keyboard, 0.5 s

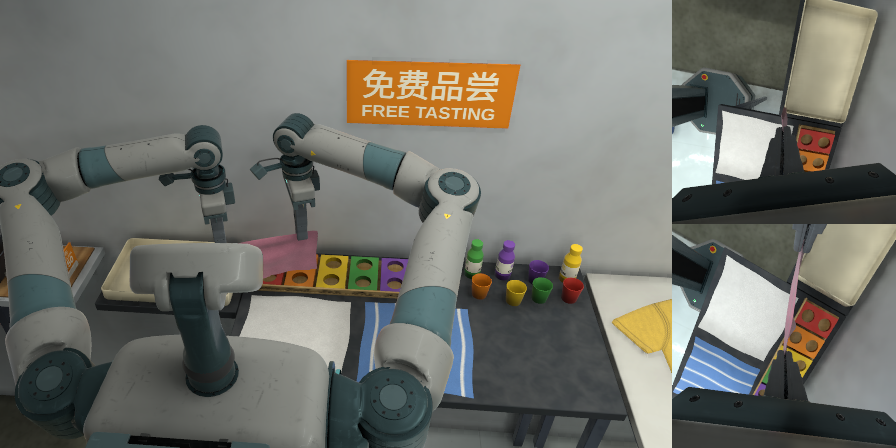R -91 878 1043, 0 100 0, -25 0 97, 2. L -269 878 1000, 0 100 0, -24 0 97, 2. Base. Camera 1076, -1 63 77, 100 1 0

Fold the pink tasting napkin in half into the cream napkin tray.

L> x1
